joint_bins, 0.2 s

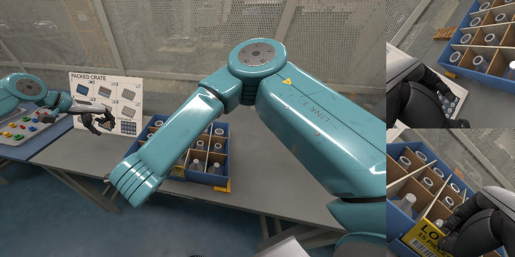R joints 115 0 -111 119 70 -104 148, 414 -32 970, 16 -9 -98, 85 -50 18, 0, tips 15 39 123, 22 52 125, 5 52 125. L joints 97 38 -83 71 103 -63 -28, 619 180 1017, 0 0 -100, -54 84 0, 20, tips 15 -22 124, 15 -71 125, 7 -43 74. Torso joints 287. Base. Head -18 41. Camera 156 -27 1349, 71 -24 -66, -31 -95 0

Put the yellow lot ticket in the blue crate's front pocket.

126 130 126 129 125 130 129 0 128 128 128 128 128 128 128 128 128 128 128 128 128 128 128 129 52 128 128 128 128 128 128 128 128 128 128 128 128 128 128 128
